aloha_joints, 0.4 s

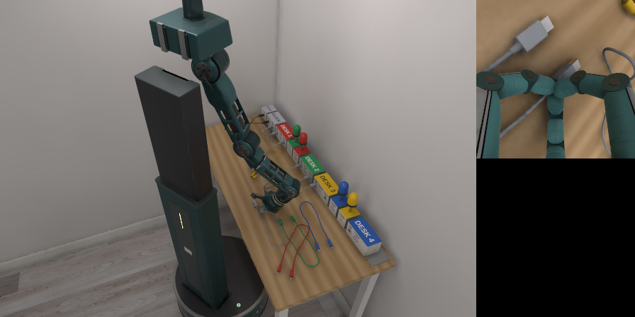R joints 72 15 39 -8 -90 -76, 197 -166 9, 37 52 -77, 93 -18 32, 1, tips 0 -10 136, 5 3 134, -9 5 137. Torso joints 838. Base. Camera -718 -800 1287, 56 49 -67, 63 -77 -4
[1.253, 0.261, 0.681, -0.142, -1.573, -1.331, 0.00, 0.000, -0.010, 0.136, 0.005, 0.003, 0.134, -0.009, 0.005, 0.137, 0.838, 0.000, 0.000, 0.000]

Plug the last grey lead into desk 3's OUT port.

[1.272, 0.225, 0.850, -0.154, -1.705, -1.367, 0.04, 0.000, 0.007, 0.123, -0.012, -0.007, 0.118, 0.011, -0.007, 0.117, 0.839, 0.000, 0.000, 0.000]
